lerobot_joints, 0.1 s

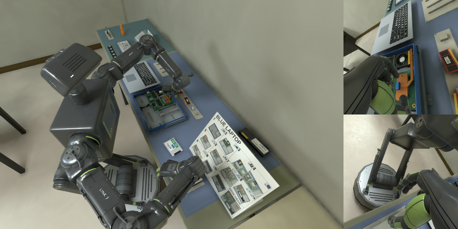R joints 98 52 -107 102 128 -90 -110, 352 -222 896, 0 0 -100, -91 41 0, 56, tips 15 11 124, 24 82 126, 6 83 125, -10 40 66, -22 39 60. L joints 106 49 -123 104 -81 107 7, 380 341 876, 0 4 -100, 72 -69 -3, 23, tips 16 -20 107, 16 -74 108, 7 -44 74, -10 -41 66, -22 -39 60. Torso joints 367. Base. Camera 372 -534 1737, 1 64 -77, 100 -4 -2
{"right_j1.pos": 98.3, "right_j2.pos": 51.6, "right_j3.pos": -107.3, "right_j4.pos": 102.1, "right_j5.pos": 128.1, "right_j6.pos": -90.4, "right_j7.pos": -109.9, "right_grip.pos": 59, "right_thumb_x.pos": 14.9, "right_thumb_y.pos": 11.2, "right_thumb_z.pos": 124.4, "right_index_x.pos": 23.8, "right_index_y.pos": 82.2, "right_index_z.pos": 125.7, "right_middle_x.pos": 6.4, "right_middle_y.pos": 82.7, "right_middle_z.pos": 125.1, "right_ring_x.pos": -10.2, "right_ring_y.pos": 40.1, "right_ring_z.pos": 65.7, "right_little_x.pos": -21.8, "right_little_y.pos": 39.0, "right_little_z.pos": 59.7, "left_j1.pos": 106.2, "left_j2.pos": 48.9, "left_j3.pos": -122.8, "left_j4.pos": 103.6, "left_j5.pos": -80.9, "left_j6.pos": 106.6, "left_j7.pos": 7.2, "left_grip.pos": 24, "left_thumb_x.pos": 16.0, "left_thumb_y.pos": -20.2, "left_thumb_z.pos": 107.0, "left_index_x.pos": 16.4, "left_index_y.pos": -73.6, "left_index_z.pos": 108.1, "left_middle_x.pos": 6.5, "left_middle_y.pos": -43.8, "left_middle_z.pos": 74.0, "left_ring_x.pos": -9.8, "left_ring_y.pos": -40.7, "left_ring_z.pos": 66.0, "left_little_x.pos": -21.6, "left_little_y.pos": -38.9, "left_little_z.pos": 59.6, "t1.pos": 367.4, "forward.pos": 0.0, "left.pos": 0.0, "turn_left.pos": 0.0}

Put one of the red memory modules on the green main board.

{"right_j1.pos": 98.4, "right_j2.pos": 51.7, "right_j3.pos": -107.3, "right_j4.pos": 102.2, "right_j5.pos": 128.2, "right_j6.pos": -90.5, "right_j7.pos": -109.8, "right_grip.pos": 59, "right_thumb_x.pos": 14.9, "right_thumb_y.pos": 10.9, "right_thumb_z.pos": 124.4, "right_index_x.pos": 23.6, "right_index_y.pos": 82.9, "right_index_z.pos": 125.8, "right_middle_x.pos": 6.4, "right_middle_y.pos": 82.7, "right_middle_z.pos": 125.6, "right_ring_x.pos": -10.3, "right_ring_y.pos": 39.8, "right_ring_z.pos": 64.8, "right_little_x.pos": -21.5, "right_little_y.pos": 38.9, "right_little_z.pos": 59.7, "left_j1.pos": 104.9, "left_j2.pos": 46.7, "left_j3.pos": -122.0, "left_j4.pos": 95.3, "left_j5.pos": -76.6, "left_j6.pos": 106.6, "left_j7.pos": 9.2, "left_grip.pos": 24, "left_thumb_x.pos": 16.0, "left_thumb_y.pos": -20.2, "left_thumb_z.pos": 107.0, "left_index_x.pos": 16.3, "left_index_y.pos": -73.7, "left_index_z.pos": 108.1, "left_middle_x.pos": 6.5, "left_middle_y.pos": -43.8, "left_middle_z.pos": 74.1, "left_ring_x.pos": -9.8, "left_ring_y.pos": -40.7, "left_ring_z.pos": 65.3, "left_little_x.pos": -21.4, "left_little_y.pos": -38.9, "left_little_z.pos": 59.7, "t1.pos": 367.1, "forward.pos": 0.1, "left.pos": 0.0, "turn_left.pos": 0.0}
